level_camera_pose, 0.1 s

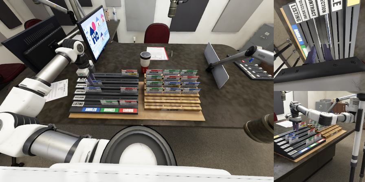R -291 434 418, 0 100 0, 2 0 100, 26. Base. Head 2 52. Camera 634, 0 79 61, 100 0 0
R427608355500600500502500600026 B500500500 E500500

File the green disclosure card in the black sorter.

R441606354500600500502500600026
